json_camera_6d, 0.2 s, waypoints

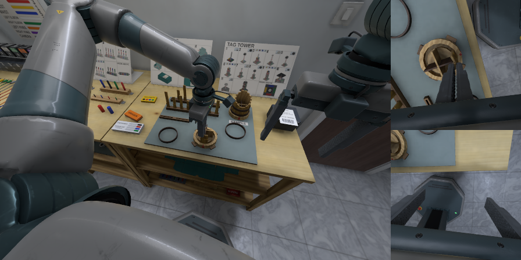R 250 32 334, 0 65 76, 93 28 -25, 128. L 26 12 547, 1 65 76, -39 70 -60, 4. Base. Camera 520, 0 -65 -76
{"right": {"position": [0.250, 0.032, 0.334], "rotation": [0.375, -0.704, 0.603, 0.927, 0.284, -0.246], "gripper": 0.128}, "left": {"position": [0.026, 0.012, 0.547], "rotation": [0.919, 0.295, -0.261, -0.393, 0.697, -0.599], "gripper": 0.004}, "base": [0.000, 0.000, 0.000]}

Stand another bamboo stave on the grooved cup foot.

{"right": {"position": [0.250, 0.032, 0.334], "rotation": [0.375, -0.704, 0.603, 0.927, 0.283, -0.246], "gripper": 0.128}, "left": {"position": [0.026, 0.014, 0.550], "rotation": [0.919, 0.295, -0.261, -0.394, 0.697, -0.599], "gripper": 0.000}, "base": [0.000, 0.000, 0.000]}
